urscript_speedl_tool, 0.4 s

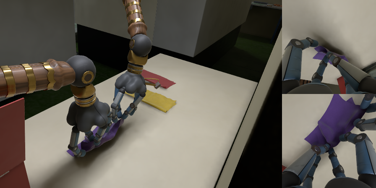R -111 525 567, 9 98 17, 84 2 -54, 0, tips 0 -10 181, 58 0 179, 1 7 183, -58 0 179. L -20 521 719, -15 96 -23, 86 1 -51, 0, tips 0 2 180, 60 0 179, -4 -14 183, -60 0 179. Base. Camera 598, 5 50 86, 100 -9 0

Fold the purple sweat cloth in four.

speedl(in_tool([-0.007, 0.072, 0.053, -0.01, -0.02, 0.00]), a=5) # right
rq_move(255) # right
set_thumb([0.000, 0.000, 0.000]) # right
set_index([0.000, 0.000, 0.000]) # right
set_middle([0.000, 0.000, 0.000]) # right
set_ring([0.000, 0.000, 0.000]) # right
speedl(in_tool([0.014, 0.071, 0.053, 0.00, 0.00, 0.00]), a=5) # left
rq_move(254) # left
set_thumb([0.000, 0.000, 0.000]) # left
set_index([0.000, 0.000, 0.000]) # left
set_middle([0.000, 0.000, 0.000]) # left
set_ring([0.000, 0.000, 0.000]) # left
set_base([0.000, 0.000, 0.000])
